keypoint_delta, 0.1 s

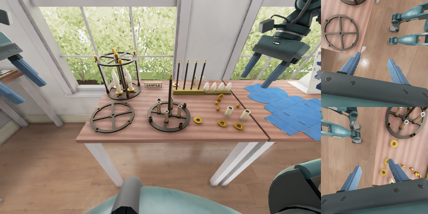R 319 192 365, -26 96 -10, -32 1 95, 68. L -337 166 259, 29 96 3, 8 1 -100, 68. Base. Camera 515, 0 66 75, 100 0 0

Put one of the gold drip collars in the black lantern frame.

R509496508475498506503498513 L461500491517498513490499509
